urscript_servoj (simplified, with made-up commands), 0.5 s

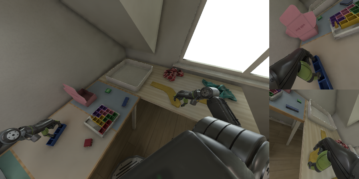R joints -33 37 49 109 68 -72 -30, 282 -522 866, 0 -1 -100, 99 12 0, 29, tips 14 16 124, 15 77 125, 7 43 74, -10 40 66, -22 39 60. L joints 76 56 -109 79 105 -23 -25, 535 312 808, -1 0 -100, -81 59 0, 30, tips 15 -16 124, 15 -78 125, 6 -44 74, -10 -40 66, -21 -39 59. Torso joints 452. Base. Camera 92 -39 1423, 61 -34 -72, -48 -88 0
right: servoj([-0.5730, 0.6542, 0.8608, 1.9077, 1.1826, -1.2524, -0.5203])
right: rq_move(178)
right: set_thumb([0.014, 0.016, 0.124])
right: set_index([0.015, 0.077, 0.125])
right: set_middle([0.007, 0.043, 0.074])
right: set_ring([-0.010, 0.040, 0.066])
right: set_little([-0.022, 0.039, 0.060])
left: servoj([1.3193, 0.9807, -1.8941, 1.3762, 1.8377, -0.4080, -0.4421])
left: rq_move(175)
left: set_thumb([0.015, -0.016, 0.124])
left: set_index([0.015, -0.078, 0.125])
left: set_middle([0.006, -0.044, 0.074])
left: set_ring([-0.010, -0.040, 0.066])
left: set_little([-0.021, -0.039, 0.059])
set_torso([0.452])
set_base([0.000, 0.000, 0.0000])

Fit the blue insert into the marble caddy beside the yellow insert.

right: rq_move(177)
right: set_little([-0.021, 0.039, 0.059])
left: servoj([1.2539, 0.9386, -1.8624, 1.3063, 1.8670, -0.3949, -0.5041])
left: rq_move(176)
left: set_index([0.015, -0.079, 0.125])
left: set_middle([0.006, -0.043, 0.074])
left: set_little([-0.021, -0.040, 0.059])
set_base([0.000, 0.000, -0.0001])
